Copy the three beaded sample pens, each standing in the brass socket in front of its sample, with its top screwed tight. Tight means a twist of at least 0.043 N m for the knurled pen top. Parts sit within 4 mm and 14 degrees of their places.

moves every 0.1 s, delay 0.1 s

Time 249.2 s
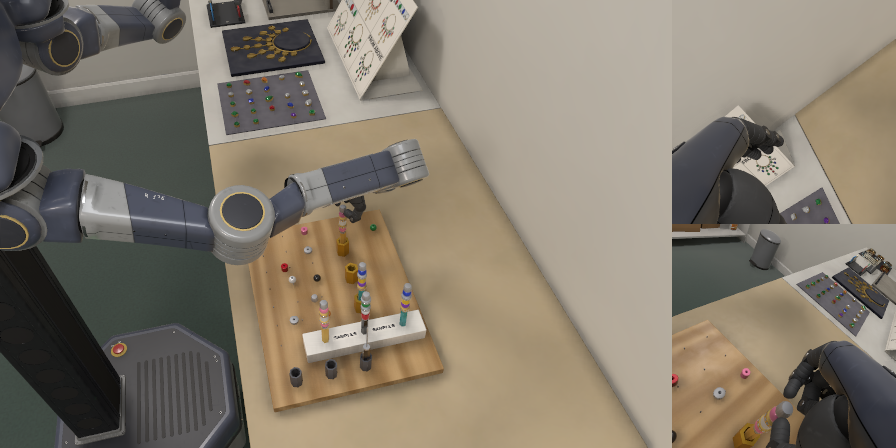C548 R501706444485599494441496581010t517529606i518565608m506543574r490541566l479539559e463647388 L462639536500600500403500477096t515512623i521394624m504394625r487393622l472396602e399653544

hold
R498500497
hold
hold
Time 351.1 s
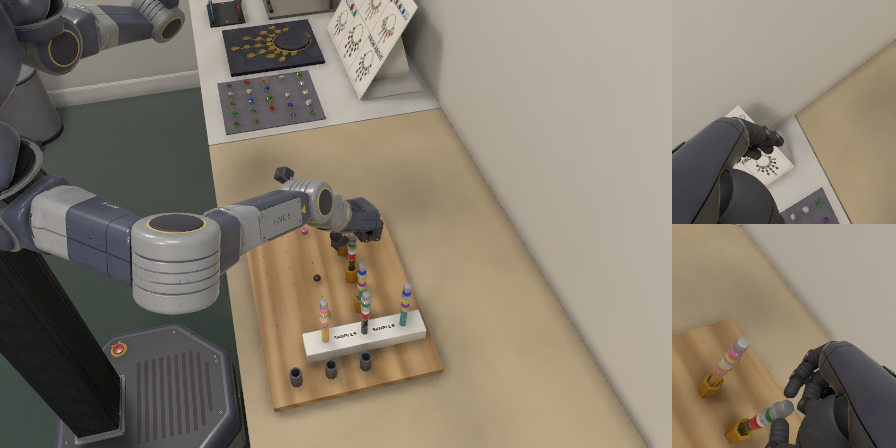C548 R506706424499600505574497568011t517529607i517566608m506544574r490540566l479539559e455619342 L462639536500600500403500477096t515512623i521394624m504394625r487393622l472396602e398653544

R499499500500479500500e495548488
R499500500500477500500e494551492
R499500500500470500500e497553504
R498499501500464500500e502551518
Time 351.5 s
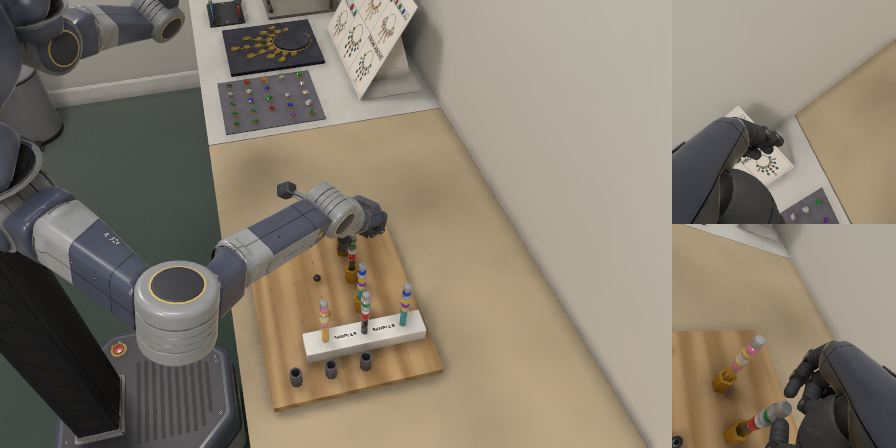C548 R506705424498600505548497588011t517529607i517566608m506544574r490540566l479539559e452637336 L462639536500600500403500477096t515512623i521394624m504394625r487393622l472396602e398653544

R498500501500459500500
R498501501500453499500
R498500501500450499500
R498500501499451499500
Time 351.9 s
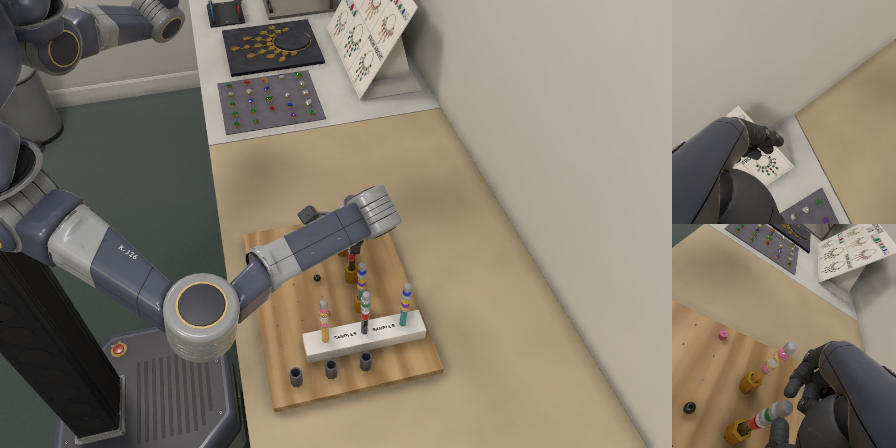C548 R506706425495600503487496599011t517529607i517566608m506544574r490540566l479539559e456651348 L462639536500600500403500477096t515512623i521394624m504394625r487393622l472396602e398653544

R498499501499454499500
R498498500499461500500
R498497500499469500500
R498497499499483499500
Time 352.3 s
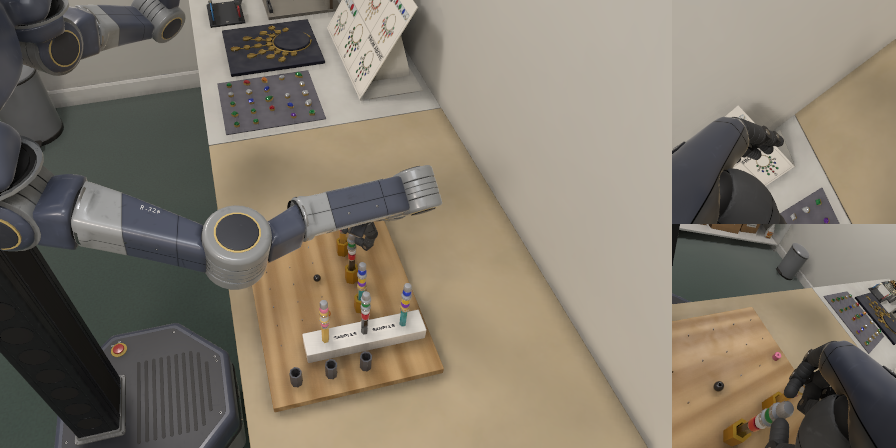C548 R505706425494600500424495565011t517529607i517566608m506544574r490540566l479539559e464646381 L462639536500600500403500477096t515512623i521394624m504394625r487393622l472396602e398653544

hold
R499498497499499499500
hold
hold
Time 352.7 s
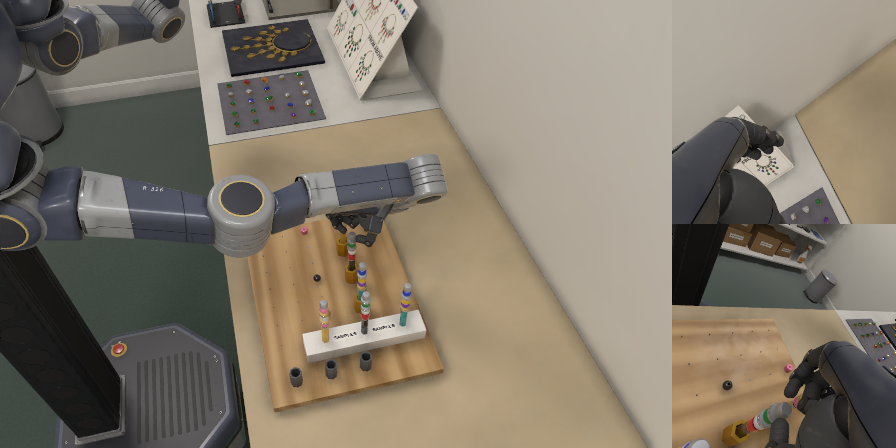C548 R505705425495600500418496557011t517529607i517566608m506544574r490540566l479539559e464645384 L462639536500600500403500477096t515512623i521394624m504394625r487393622l472396602e398653544

Rt500505500i501495500
hold
Ri501495500
Ri500495500
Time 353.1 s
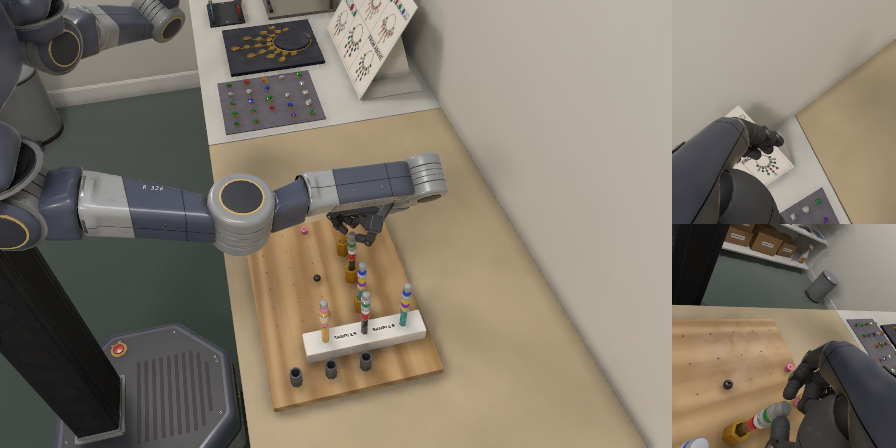C548 R505705425495600499418496557006t517532607i518562608m506544574r490540566l479539559e464645384 L462639536500600500403500477096t515512623i521394624m504394625r487393622l472396602e398653544

Rt500501500i500495500
Rt500498499i500499499
Rt500500498i500498498m500500499
Rt501503497i501497497m500500497r500500497l500500498
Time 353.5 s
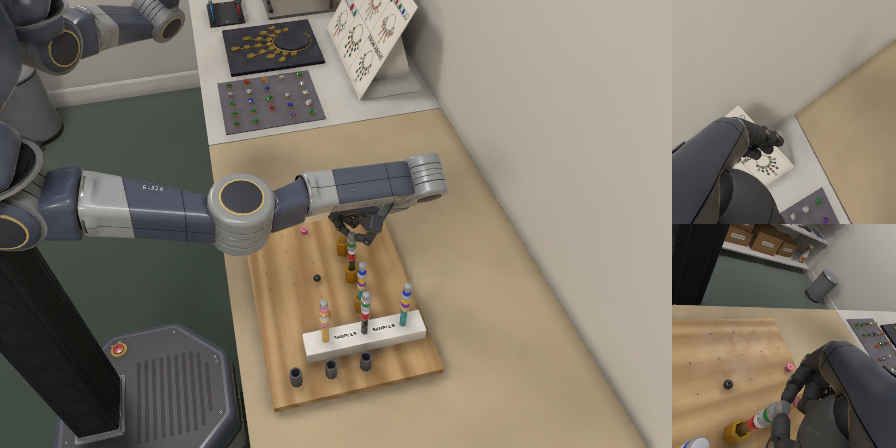C548 R505705425495600499418496557004t517532607i518559609m507544574r490540566l479539559e464645384 L462639536500600500403500477096t515512623i521394624m504394625r487393622l472396602e398653544

R498500498500503500500t501505498i501495498
R498500498500515500500m500500497l501500497e500503471
R498500498500527500500t500505498i501494498m500500497r500500497
R498500497500537500500m500500497l501501498
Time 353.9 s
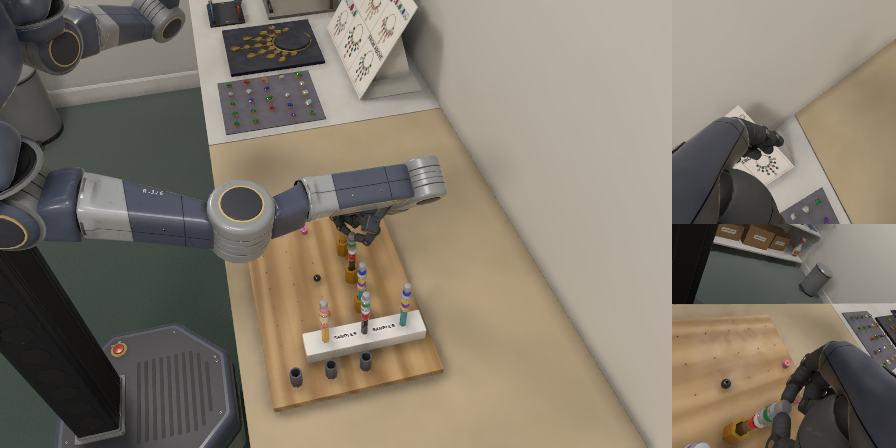C548 R506706425495600499428497569002t518534606i519558607m507544571r490540563l479539557e463646372 L462639536500600500403500477096t515512623i521394624m504394625r487393622l472396602e398653544

R499500498500544500500m500500497r500500497l500500498e484513440
R499500498501548500500m500500497r500500497l500500498
R499500498501551500500e476507447
R499500498501548500500m500500497r500501497l500501498
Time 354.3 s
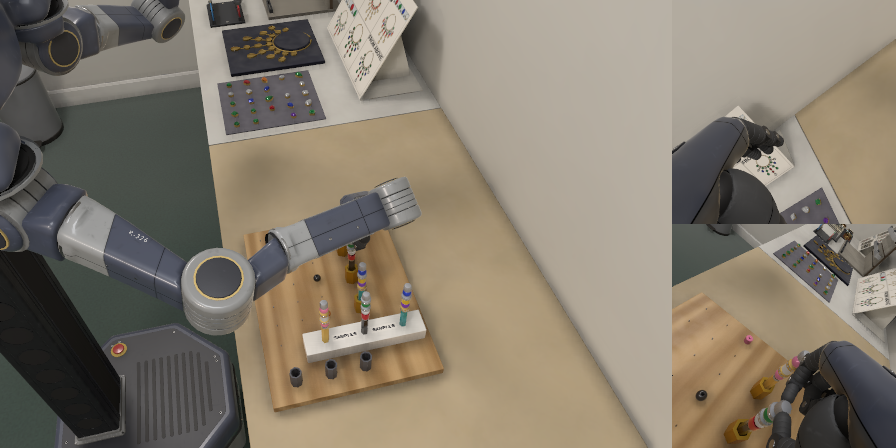C548 R506705425495600502477497597002t518534606i519558608m507544567r490540560l479540555e458650351 L462639536500600500403500477096t515512623i521394624m504394625r487393622l472396602e398653544

R498500499501542500500
R499500499500539500500e491483479
R499500499500535500500m500501498r500501499l500501498
R498500499500532499500e499485494
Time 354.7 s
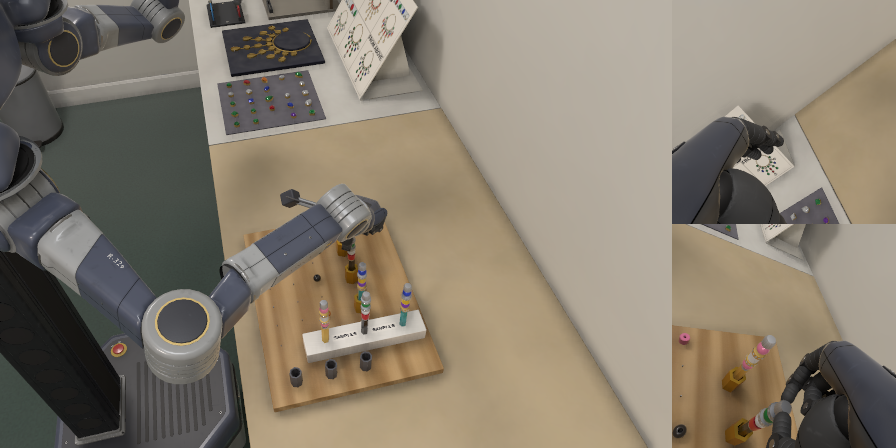C548 R506705424497600504543497590002t518534606i519558608m507544565r490541558l478541553e451647337 L462639536500600500403500477096t515512623i521394624m504394625r487393622l472396602e398653544

R498500499500531500500
R498500500500532500500i501493497r500501499
R498500500500534500500
R499500499500535500500
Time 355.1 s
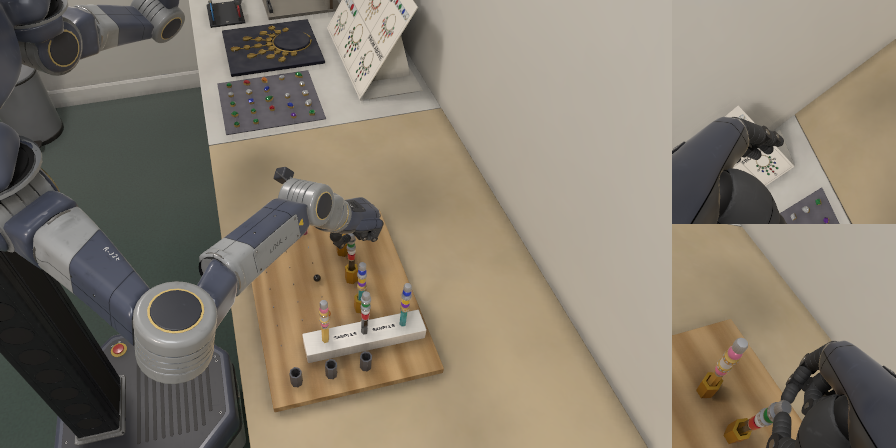C548 R506705424500600505580497560002t517534606i519558608m507545563r490542557l478541551e451642335 L462639536500600500403500477096t515512623i521394624m504394625r487393622l472396602e398653544

R499500499500540500500
R499500499500548500500e518511536
R499500500500552500500
R499500500499553501500e519511552
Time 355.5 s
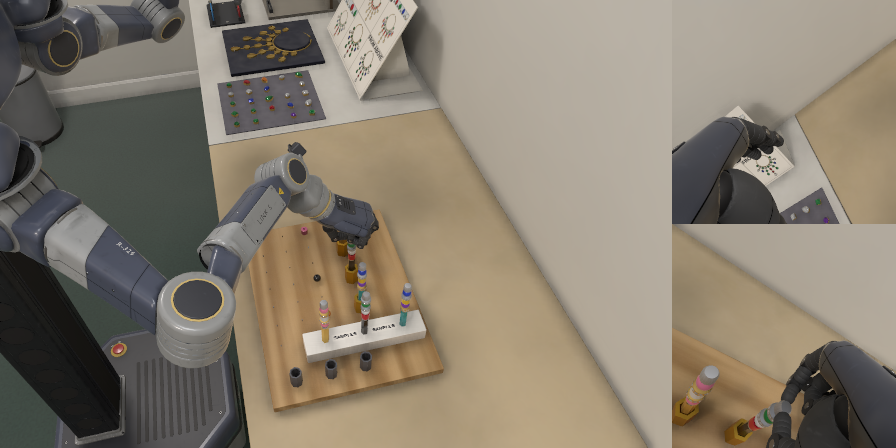C548 R506705424503600505600497501002t517534606i518558608m507545563r490542556l478542551e456647345 L462639536500600500403500477096t515512623i521394624m504394625r487393622l472396602e398653544

R498500500499553501500
R497500500499553501500e510510555
R496500499499553501500
R497500499500553501500e503504552
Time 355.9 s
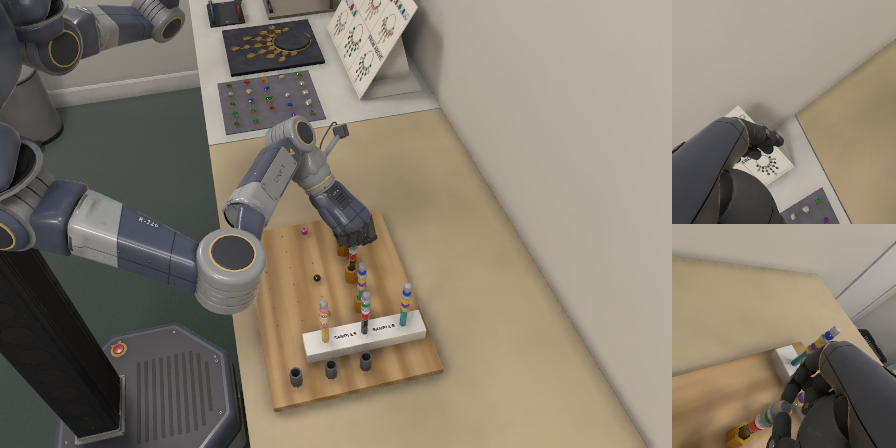C548 R506705424506600502570497429002t517534606i518558608m507545563r490542556l478542551e461652367 L462639536500600500403500477096t515512623i521394624m504394625r487393622l472396602e398653544

R496501500500552502500e503491549
R496501500500552502500e503476546
R498500500500546501500e501473542
R499500500500536500500e498479535
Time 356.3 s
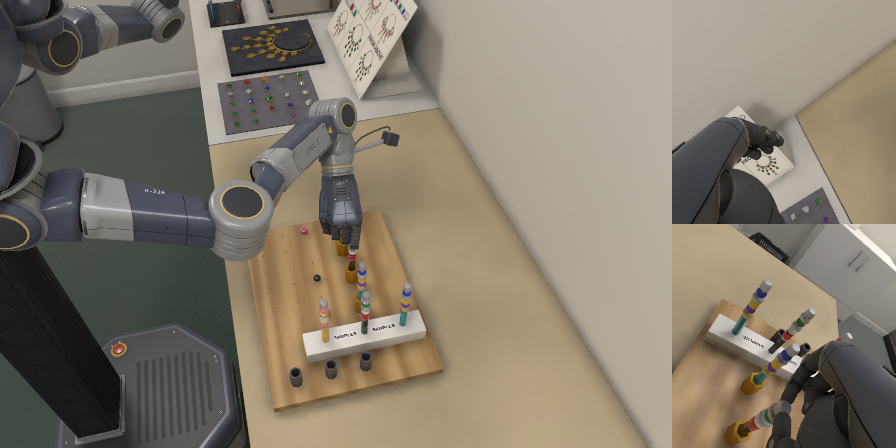C548 R505706424504600497497497400002t518534606i518558608m507545563r490542556l478542551e463648388 L461639536500600500403500477096t515512623i521394624m504394625r487393622l472396602e398653544

R499499499500522500500
R499499499501509500500
hold
hold
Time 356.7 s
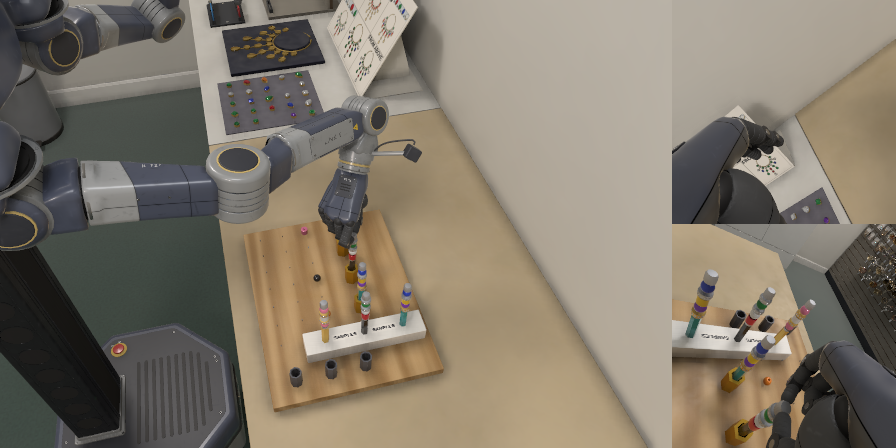C548 R505705424502600496461497408002t518534606i518558608m507545563r490542556l478542551e462643398 L462639536500600500403500477096t515512623i521394624m504394625r487393622l472396602e398653544

R498500498500499500500t500504498i501494497r500501499
R499500498500497500500t500502499i500497498
R499500498500486500500t500499500i500501500r500499500
R499500498500473500500t500498500i500502500r500499500e504494478
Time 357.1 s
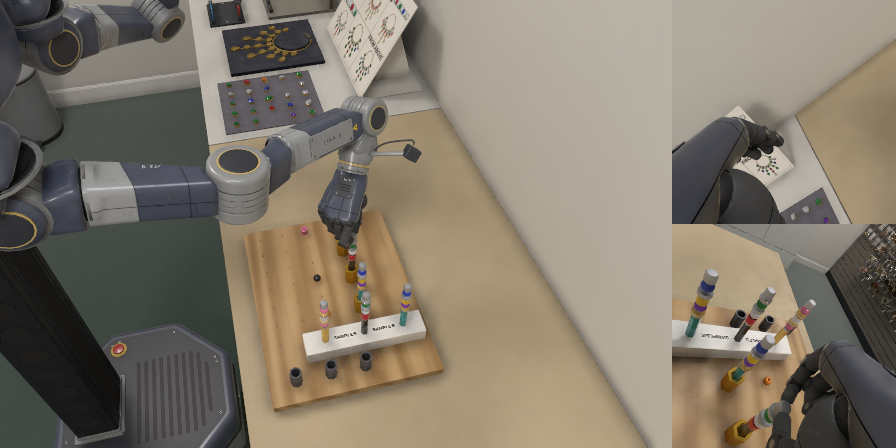C548 R505705424502600496463497407002t518534606i518558608m507545563r490543556l478542551e462643397 L462639536500600500403500477096t515512623i521394624m504394625r487393622l472396602e398653544

R499499497501461500500t500497500i500503500
R499499497501453500500t500495501i500504500
R499499498500449500500t500495500i499505500m500499504r500500503l500499501e503487461
R499500498500448499500t500498500m500500506r500499503l501498505e501483460
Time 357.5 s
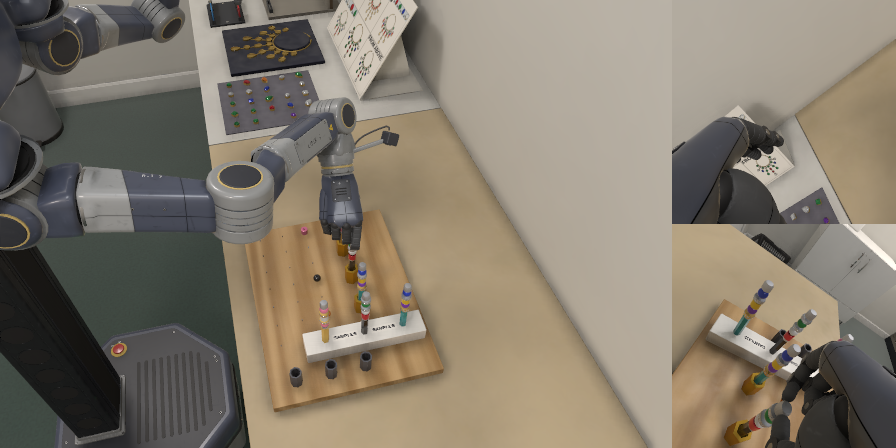C548 R505705424504600498518498402007t518531606i518561608m507545563r490542556l478542551e465639383 L462639536500600500403500477096t515512623i521394624m504394625r487393622l472396602e398653544

R500500499500449499500m500500506r500499507l500499504
R500500499500449500500m500500506l501498504e495483456
R500499499500448500500m500499505l500499504
R500499499501448500500r500500502l501499504e486487452
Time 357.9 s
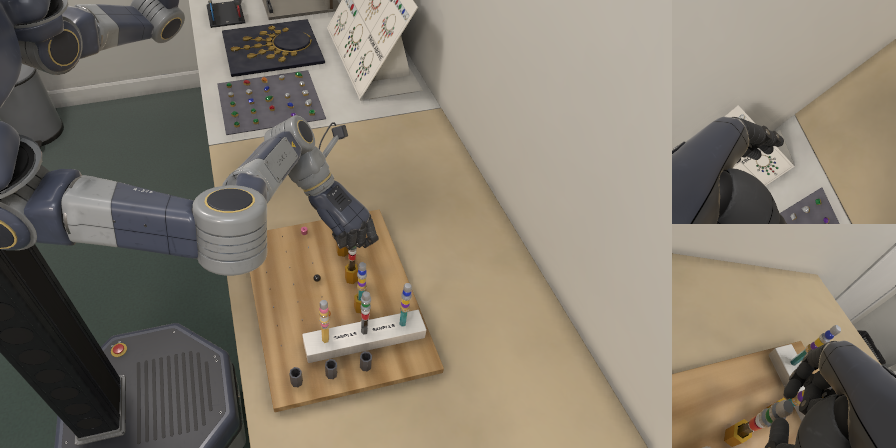C548 R506706424505600502583497445011t518528606i517565608m507544570r490541562l478540555e464632364 L462639536500600500403500477096t515512623i521394624m504394625r487393622l472396602e398653544

R500499499501449500500m500500502r500500502l500501503
R500499499501451500500l500500502e483488463
R500499500501459500500r500500502l500500501
R501499501501469500500e493482491
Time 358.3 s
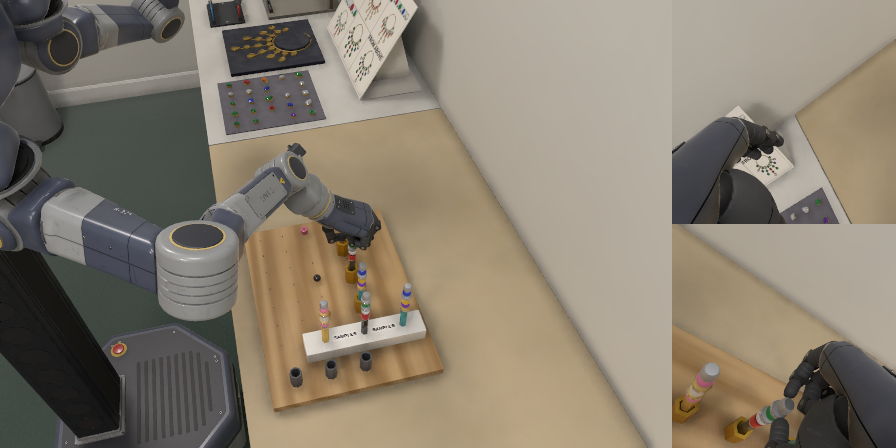C548 R505706424502600504598497521011t518529606i517565608m507544573r490541565l479539559e457626345 L462639536500600500403500477096t515512623i521394624m504394625r487393622l472396602e398653544

R501499501501474500500
R501498500501475500500
R501498499501476500500
R501499500500478499500
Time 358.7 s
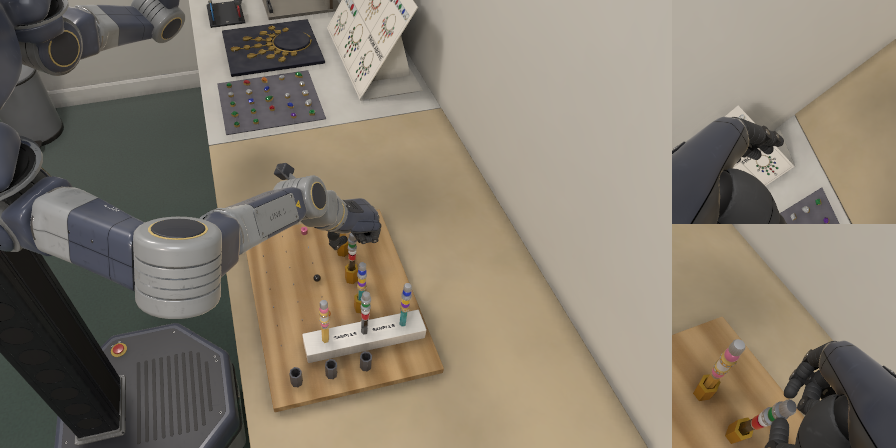C548 R505706424499600505579497561011t518529606i517565608m507544574r490541566l479539560e455619342 L462639536500600500403500477096t515512623i521394624m504394625r487393622l472396602e398653544

R500499501500479499500e497537488
R499499500500478500500e495549488
R499500499500475500500e495553495
R499500500500469500500e497555506
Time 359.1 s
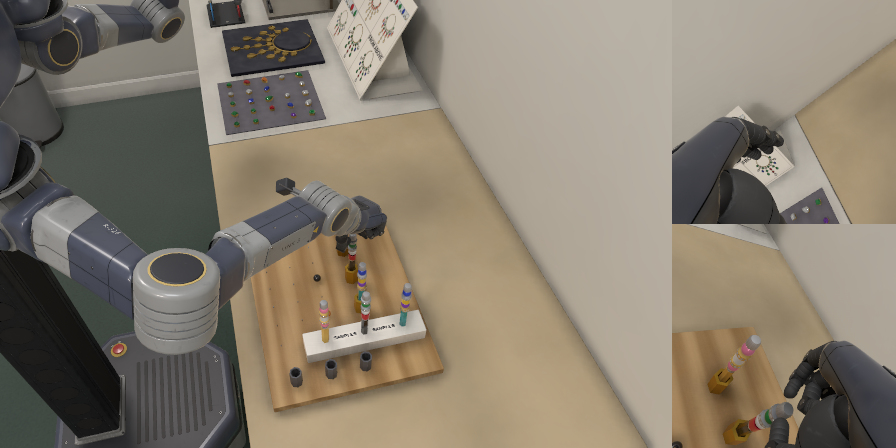C548 R506705424498600505555497584011t518529606i517565608m507544574r490541566l479539560e453632337 L462639536500600500403500477096t515512623i521394624m504394625r487393622l472396602e398653544

R498500501500464500500e502549519
R498500501500458499500
R498500501500452499500
R498500501500450500500
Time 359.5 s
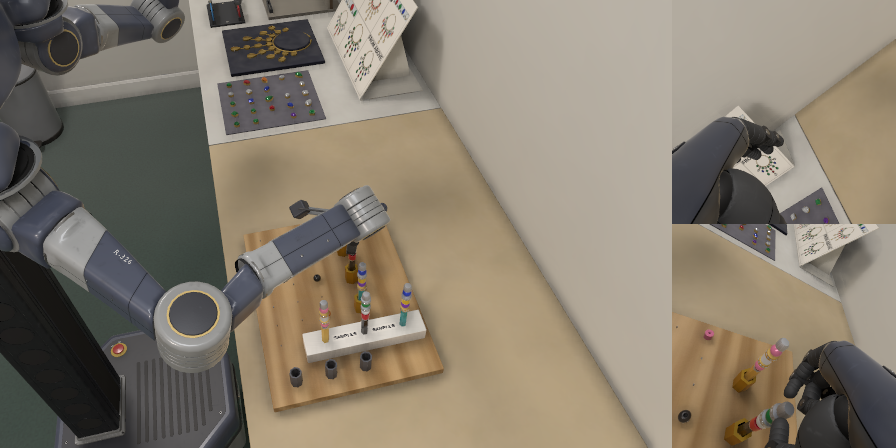C548 R506706425496600504504497600011t518529606i517565608m507544574r490541566l479539560e454651344 L462639536500600500403500477096t515512623i521394624m504394625r487393622l472396602e398653544

R498500501499452500500
R498499500499456499500
R498498500499461499500
R498497500499470499500
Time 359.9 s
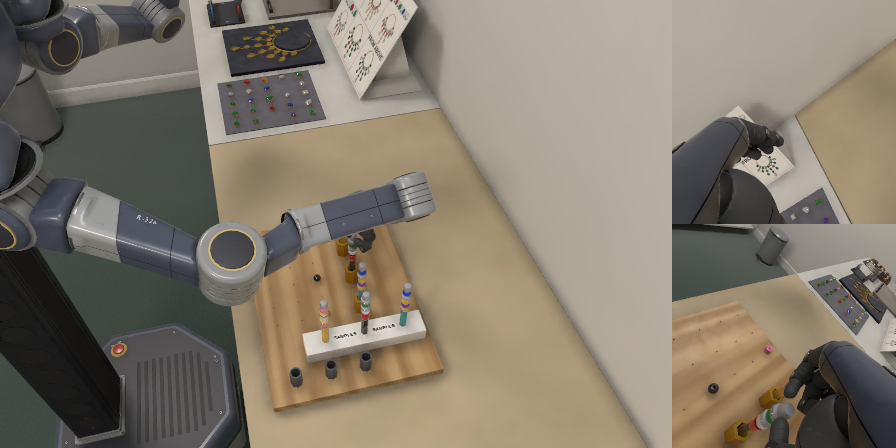C548 R505706425494600501437496577011t518529606i517565608m507544574r490541566l479539560e463648369 L462639536500600500403500477096t515512623i521394624m504394625r487393622l472396602e398653544

R498497499499484499500
hold
hold
hold
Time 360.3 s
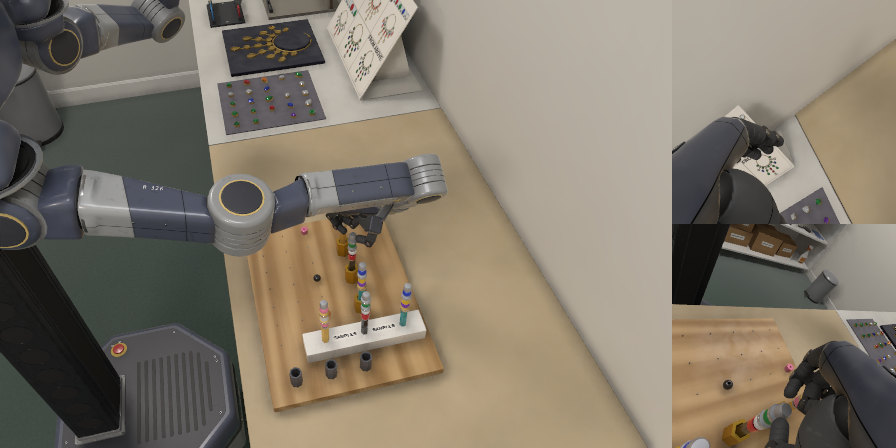C548 R505706425495600499418496557011t518529606i517565608m507544574r490541566l479539560e464645384 L462639536500600500403500477096t515512623i521394624m504394625r487393622l472396602e398653544

hold
Rt500505500i501495499
hold
Ri501495500
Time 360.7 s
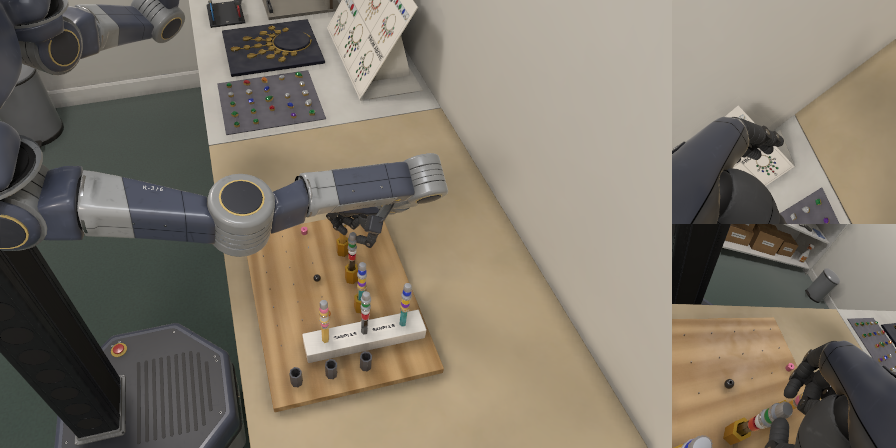C548 R505706425495600499418497557010t518529606i517565608m507544574r490541566l479539560e464645384 L462639536500600500403500477096t515512623i521394624m504394625r487393622l472396602e398653544

Ri500495500
Rt500501500
Rt500498499i500499499
Rt500501498i500498498m500500499r500500499l500500499
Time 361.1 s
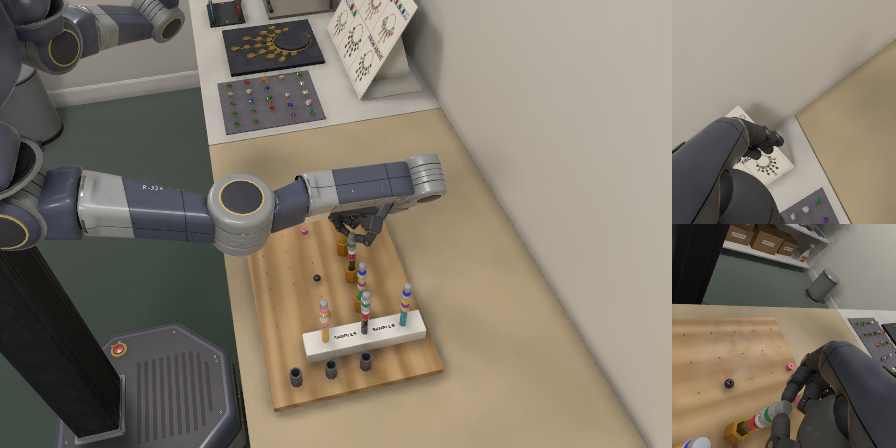C548 R505706425495600499418497557004t518533607i518559608m507544574r490541566l479539560e464645384 L462639536500600500403500477096t515512623i521394624m504394625r487393622l472396602e398653544

Rt501504497i501496497m500500497r500500497l501500497
R498500499500504500500
R498500499500515500500t500505498i501495498m500500497r500500497e500503472
R498500498500527500500i501494498m500500497r499500497l501501497
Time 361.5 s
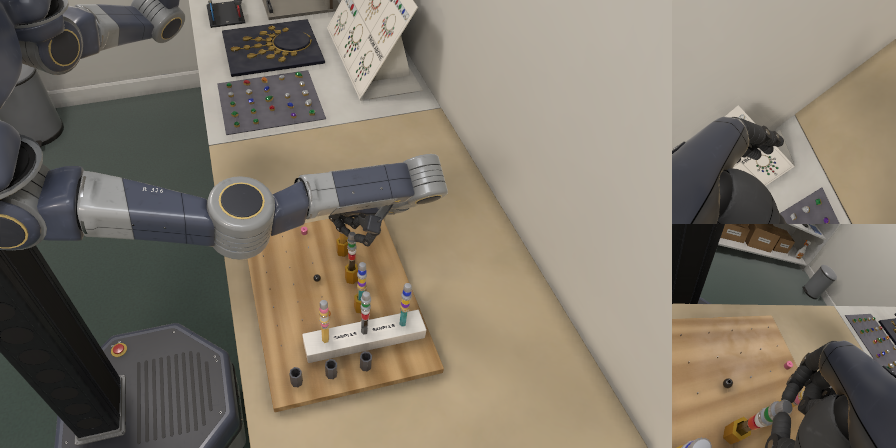C548 R506706426495600499421497561003t518534605i519559607m507544571r491541563l479539557e464645383 L462639536500600500403500477096t515512623i521394624m504394625r487393622l472396602e398653544

R498500497500537500500m500500497
R499500497501543500500m500500497r500500497e484514440
R499500498501548500500m500500497r500501497l500500498
R499500499501551500500e476508448
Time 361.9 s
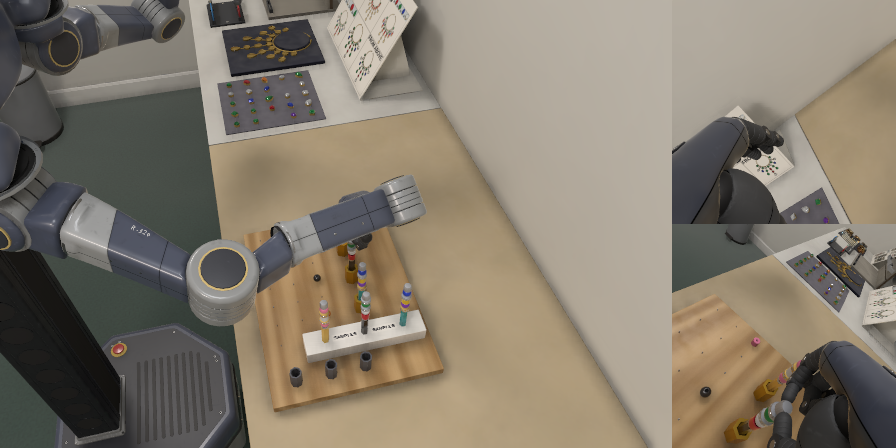C548 R506706425495600501477498597002t517534605i519558607m507544567r490541560l479540554e458651351 L462639536500600500403500477096t515512623i521394624m504394625r487393622l472396602e398653544

R499500499501547500500m500500497r500501497l500500498
R499500499501541500500
R499500499500538500500e491485479
R499501499500535500500t502504498m500501498r499501499l500501499
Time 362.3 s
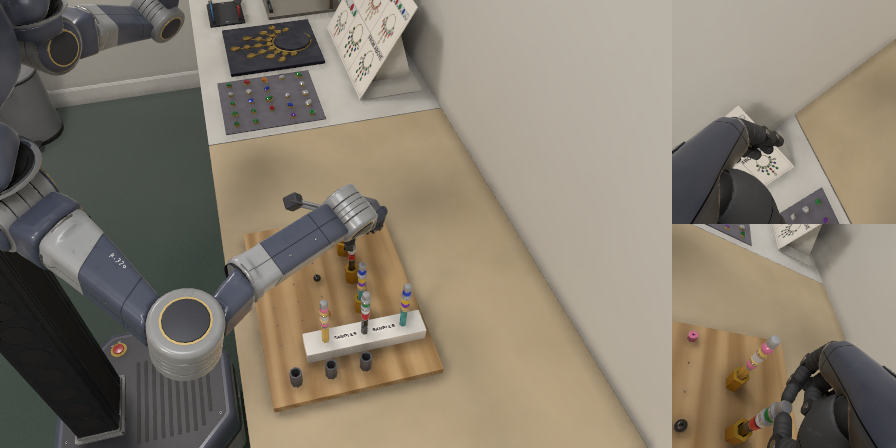C548 R506706425497600504536497593002t517534606i519558607m507544564r490541557l479540552e451650339 L462639536500600500403500477096t515512623i521394624m504394625r487393622l472396602e398653544

R498501499501533500500e499486494
R498501499500532500500
R498501499500532500500
R498501500500534500500r500501499l500501499
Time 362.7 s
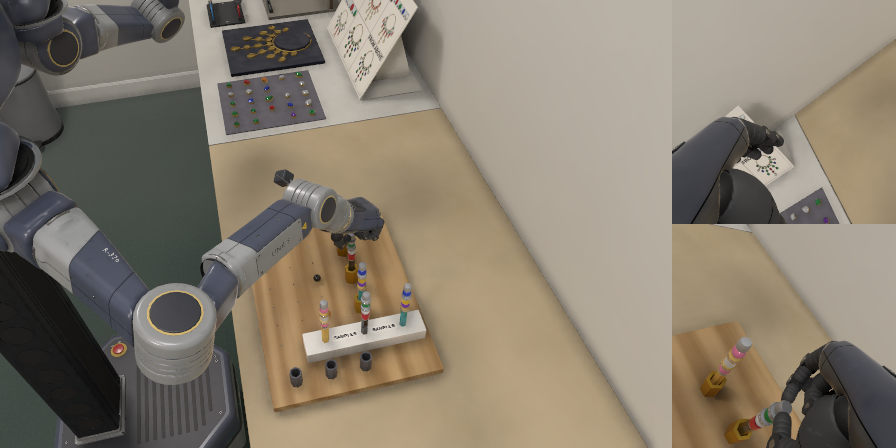C548 R506706424499600505576497565003t517534606i519558607m507545563r490542557l478541551e451643335 L462639536500600500403500477096t515512623i521394624m504394625r487393622l472396602e398653544

R499501500500535500500
R499501499500540500500
R499501499499548500500e518513537
R499500499499552500500
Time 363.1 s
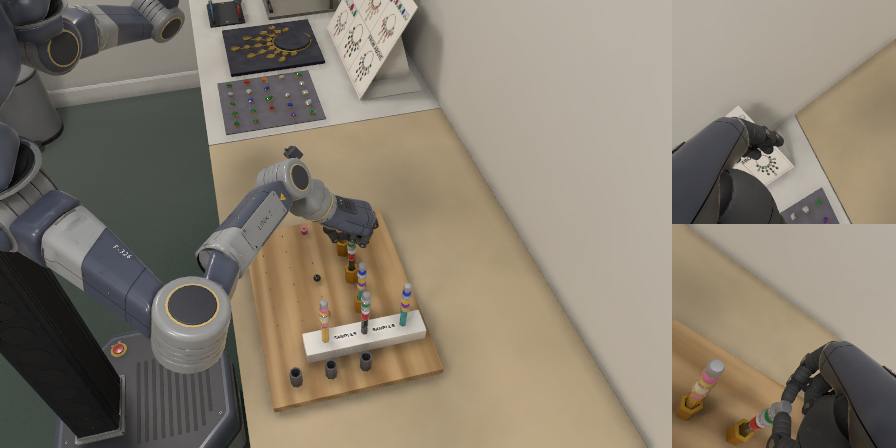C548 R506706424503600505600497502003t518534606i519558607m507545562r490543556l478542551e455648345 L462639536500600500403500477096t515512623i521394624m504394625r487393622l472396602e398653544

R499500499499553500500e519510553
R498500499499553501500
R497500499499553501500e511509556
R497500499499553501500
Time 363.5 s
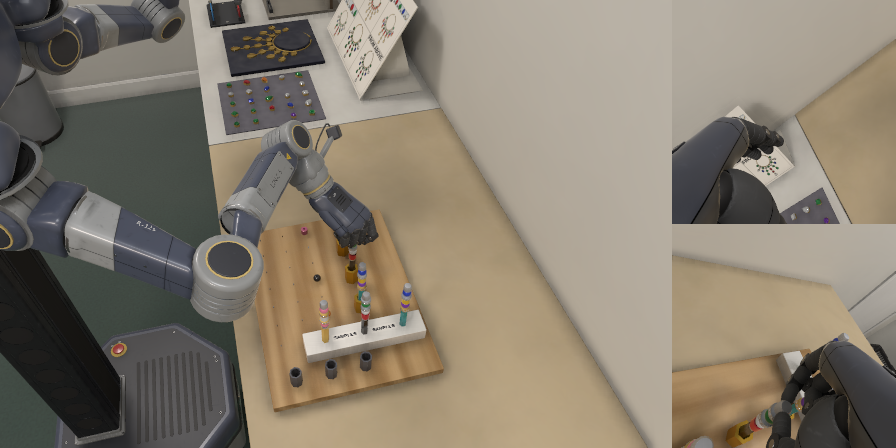C548 R506706424505600503577498437002t518534606i518558607m507545562r490543556l478542551e460651361 L462639536500600500403500477096t515512623i521394624m504394625r487393622l472396602e398653544

R497500500499553501500
R496501500499553502500e502491550
R496501499499552502500e504472547
R497500499500546501500e502470540
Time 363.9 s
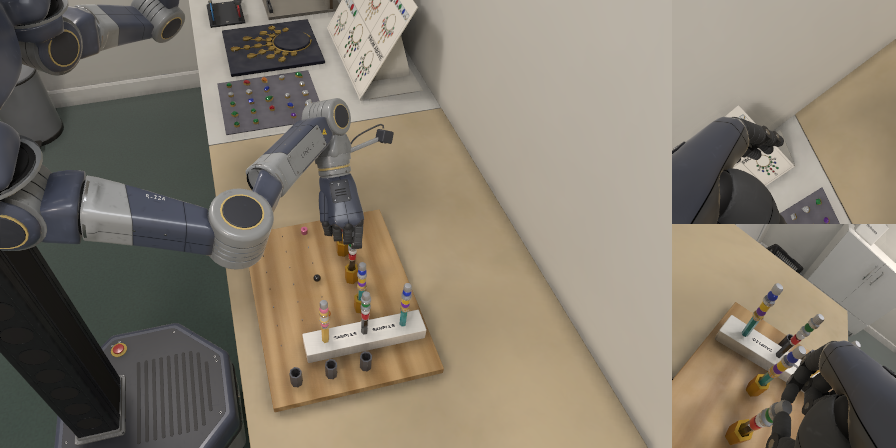C548 R505706424504600497508497400002t518534605i518558607m507545562r490543556l478542551e462652383 L462639536500600500403500477096t515512623i521394624m504394625r487393622l472396602e398653544

R498500500501537500500e498481533
R499499499500523500500
R499499499500509500500
hold
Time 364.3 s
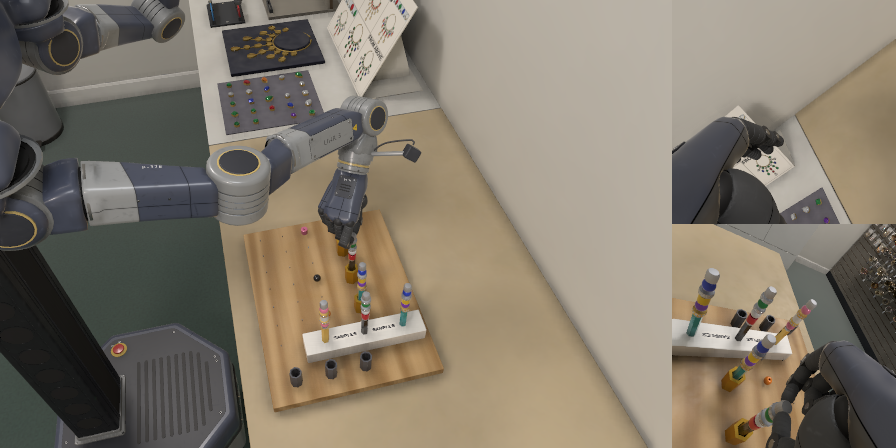C548 R505706424502600496461497408002t518534606i518558607m507545562r490543556l478542551e462643397 L462639536500600500403500477096t515512623i521394624m504394625r487393622l472396602e398653544

R498500498
hold
hold
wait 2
R499500498
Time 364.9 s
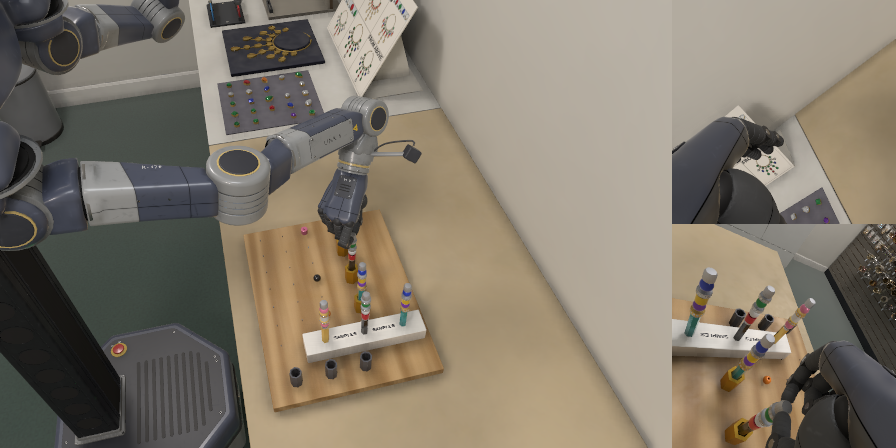C548 R505706424502600496461497408002t518534606i518558607m507545562r490543556l478542551e462643397 L462639536500600500403500477096t515512623i521394624m504394625r487393622l472396602e398653544

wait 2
Rt500503499i500496498
R499500499500497500500t500501500i500499500
R499500498500485500500t500499500i500501500e503495490
R499500498500472500500t500497500i500503500
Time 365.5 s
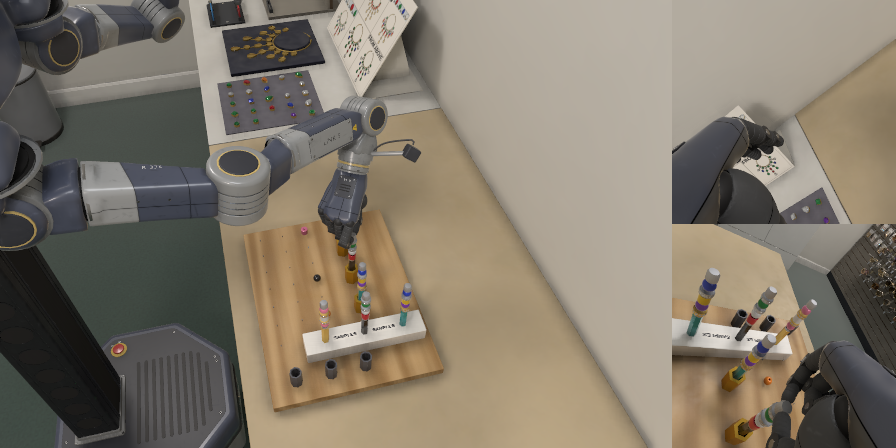C548 R505706424503600496466497406003t518534606i518559608m507545562r490543556l478542551e462643397 L462639536500600500403500477096t515512623i521394624m504394625r487393622l472396602e398653544

R499500497500460500500t500496501i500504500
R500500497501452500500t500495501i500504500e506488463
R500499497501448500500t500498500i500504500m500499502r500499502l500499501
R499499498500446500500m500499506r500498504l500499504e500484455
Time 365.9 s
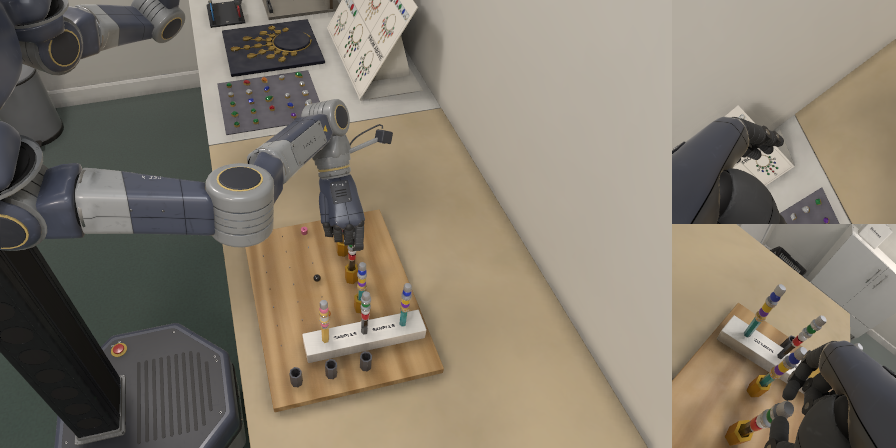C548 R505706424505600499530498405010t518529607i518563608m507545562r490543556l478542551e465639383 L462639536500600500403500477096t515512623i521394624m504394625r487393622l472396602e398653544

R499499499500445499500i499501500l501498506
R499500499500445500500m500500506r500499506l500500504e493484451
R500500499501445500500m499500506l500500502e489485452
R500499500501446500500r500500504l500500502e484485450
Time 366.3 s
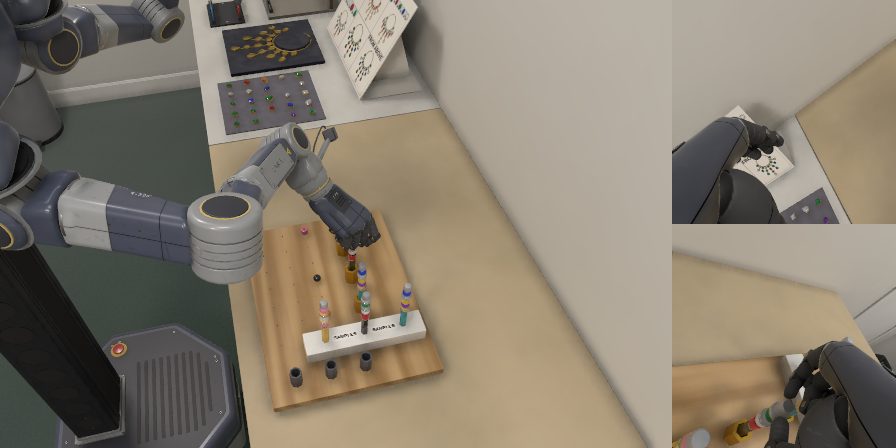C548 R506706424504600502592497460010t518529606i518565608m507544569r490541561l478540556e464632363 L462639536500600500403500477096t515512623i521394624m504394625r487393622l472396602e398653544

R500499500501449500500m500500504
R500499500501452500500m500500502r500500502e484488467
R501498500501460500500r500500502l501500501
R501499500501471500500l501500501e494481493
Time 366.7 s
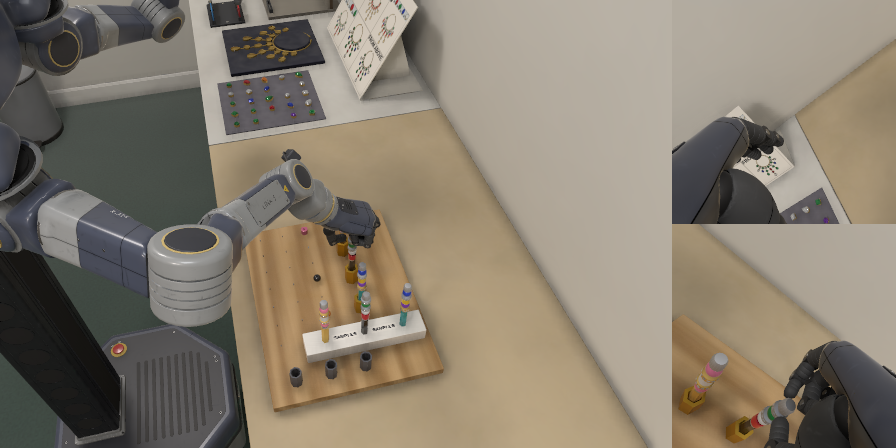C548 R505706424501600504594498535010t518529606i517565608m506544574r490541565l478540558e457626344 L462639536500600500403500477096t515512623i521394624m504394625r487393622l472396602e399653544

R500499500501477500500
R501498500501478499500l500499501
R501499500501479500500
R501499500500479500500
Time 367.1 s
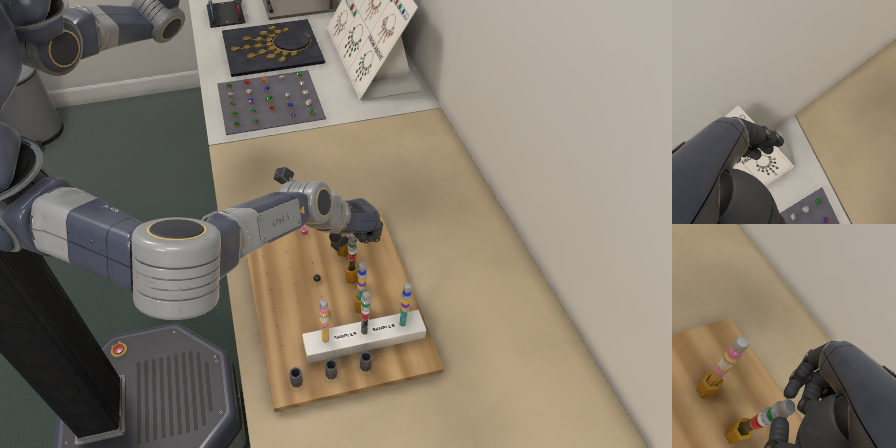C548 R506706424499600505575497566010t518529606i517565608m506543574r490541566l478539559e455620342 L462639536500600500403500477096t515512623i521394624m504394625r487393622l472396602e398653544

R500499501500476499500e495545485
R498499500501475500500e494558489
R498499499501474500500e495553498
R499499500500472499500e498547509
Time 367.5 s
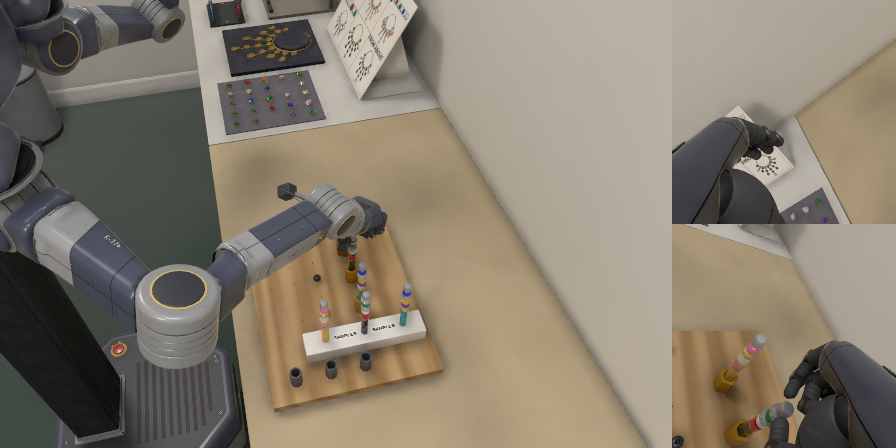C548 R506706424497600505547497588010t518529606i517565608m506543574r490541566l478539559e453636337 L462639536500600500403500477096t515512623i521394624m504394625r487393622l472396602e398653544

R499500502499465499500e504547525
R499500501499457500500
R498501500500457500500
R498499501500463499500
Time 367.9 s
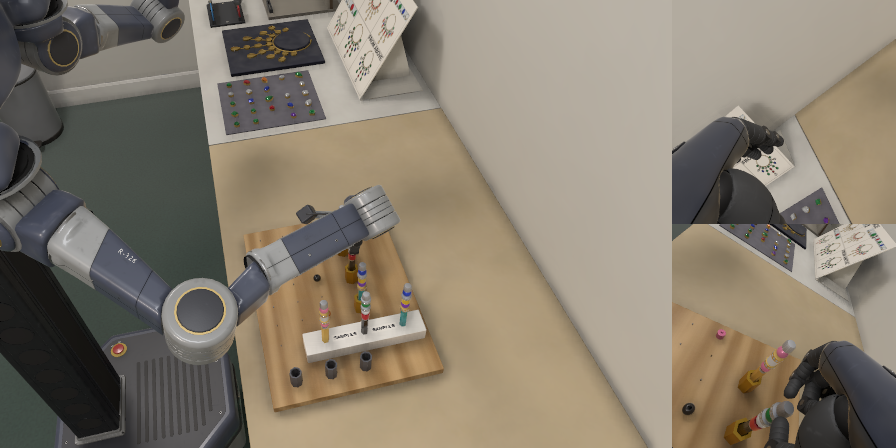C548 R506706425495600503492496600010t518529606i517565608m506543574r490541566l478539559e454653346 L462639536500600500403500477096t515512623i521394624m504394625r487393622l472396602e398653544

R498499501500476499500
R498498500500490500500
hold
hold
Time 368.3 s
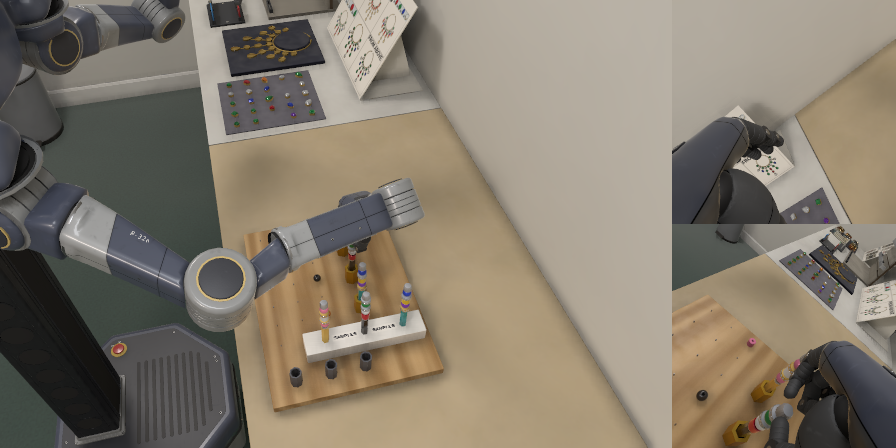C548 R505706425495600502463496593010t518529606i517565608m506543574r490541566l478539559e459652357 L462639536500600500403500477096t515512623i521394624m504394625r487393622l472396602e398653544

hold
hold
hold
R500500500
hold
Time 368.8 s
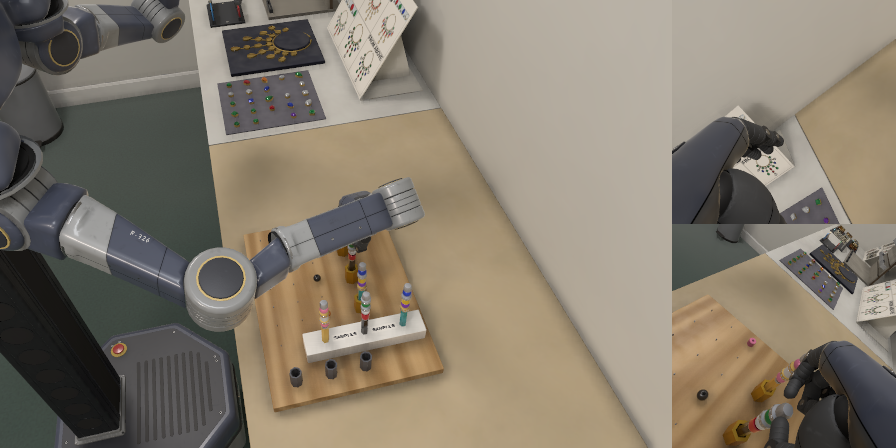C548 R506706425495600502463496593010t518529606i517565608m506543574r490541566l478539559e459652357 L462639536500600500403500477096t515512623i521394624m504394625r487393622l472396602e398653544

hold
R500499499
hold
R500499500
hold
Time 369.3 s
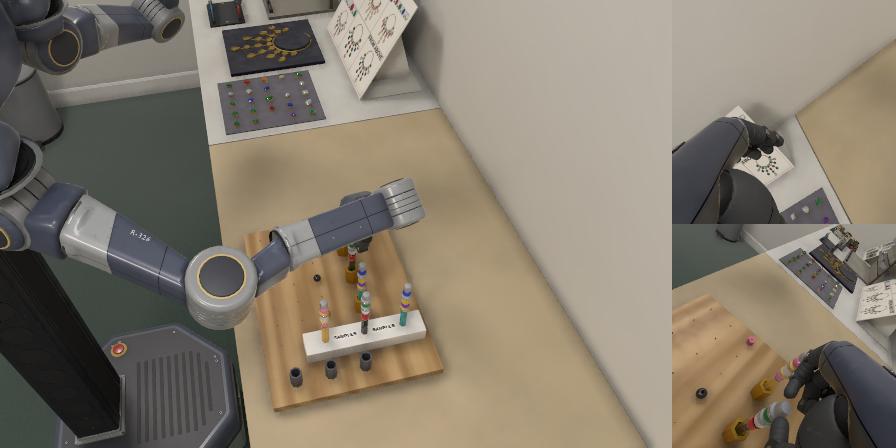C548 R506706425495600502463496593010t518529606i517565608m506543574r490541566l478539559e459652357 L462639536500600500403500477096t515512623i521394624m504394625r487393622l472396602e398653544

hold
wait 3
R498499499
hold
hold
